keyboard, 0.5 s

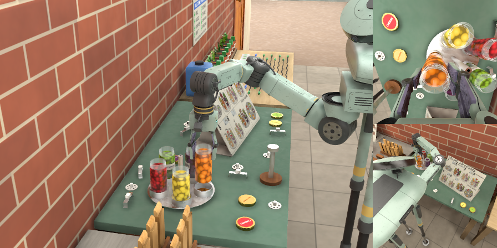R 50 687 1321, 0 100 0, -96 0 28, 56. Base. Camera 848, 0 40 92, 100 1 0

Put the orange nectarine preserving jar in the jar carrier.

> f30 x10
